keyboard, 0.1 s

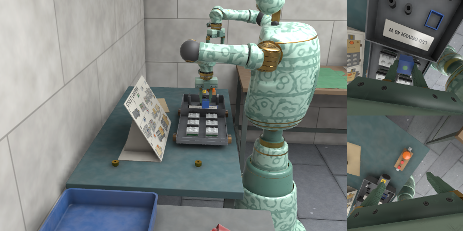R 254 483 2205, -1 100 0, 77 1 64, 110. L 163 648 1738, 0 100 -1, 100 0 1, 35. Base. Camera 792, 0 39 92, 100 0 0

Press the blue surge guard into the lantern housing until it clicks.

L> d10 f2 w21 e1 x35
